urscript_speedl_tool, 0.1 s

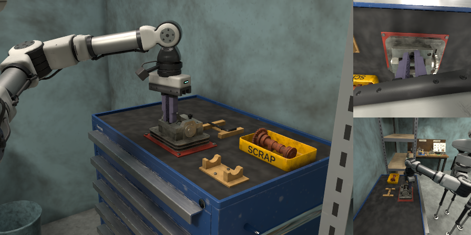R -20 315 926, 0 100 -1, -76 0 65, 11. Base. Camera 1357, 0 32 95, 100 1 0

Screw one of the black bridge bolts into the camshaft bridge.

speedl(in_tool([0.000, 0.000, 0.000, 0.00, 0.00, 2.28]), a=5)
rq_move(254)
set_base([0.000, 0.000, 0.00])
